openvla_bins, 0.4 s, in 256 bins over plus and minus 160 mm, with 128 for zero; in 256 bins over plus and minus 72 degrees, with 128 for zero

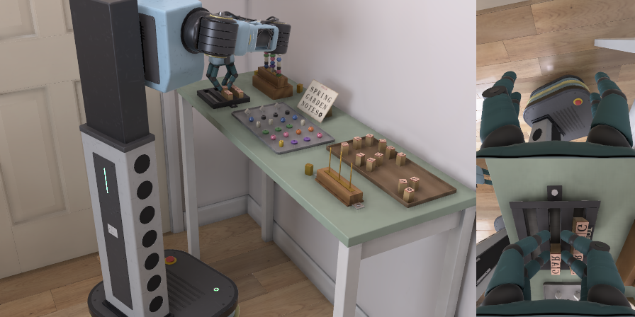R -56 -260 2100, 0 88 48, 90 -21 38, 14, tips 19 -15 131, 19 15 131, -19 15 131, -19 -15 131. L -436 105 2288, 1 88 47, 95 -15 26, 112, tips 19 66 131, 19 -66 131, -19 -66 131, -19 66 131. Base. Camera 1626, -1 -88 -47

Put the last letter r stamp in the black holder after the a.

130 133 127 128 128 128 31 128 128 128 128 128 128 128 127 128 128 128 128 128 128 128 128 128 128 255 128 128 128 128 128 128 128 128 128 128 128 128 128 128 128
